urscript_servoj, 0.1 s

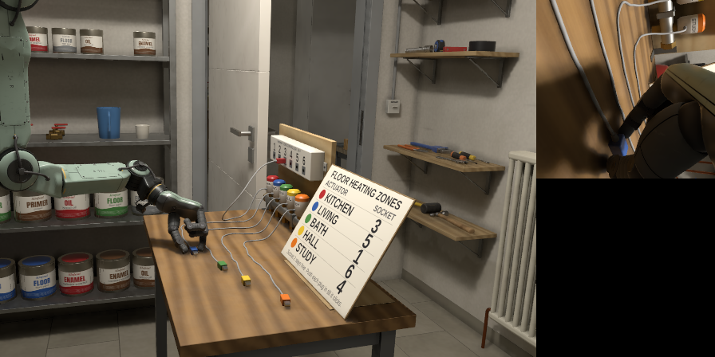R joints 1 -8 94 -55 -69 26, 450 -188 18, -28 -61 -74, 89 -46 5, 13, tips 19 33 149, 21 77 150, 8 52 89, -13 48 79. Torso joints 752. Base. Camera -440 -1237 504, 74 64 -21, 66 -75 3
servoj([0.0124, -0.1405, 1.6362, -0.9575, -1.1980, 0.4575])
rq_move(227)
set_thumb([0.019, 0.033, 0.149])
set_index([0.021, 0.077, 0.150])
set_middle([0.008, 0.052, 0.089])
set_ring([-0.013, 0.048, 0.079])
set_torso([0.752])
set_base([0.000, 0.000, 0.0000])

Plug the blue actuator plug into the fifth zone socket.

servoj([0.0135, -0.1411, 1.6367, -0.9570, -1.1956, 0.4578])
rq_move(239)
set_thumb([0.019, 0.036, 0.148])
set_index([0.021, 0.072, 0.150])
set_middle([0.008, 0.053, 0.089])
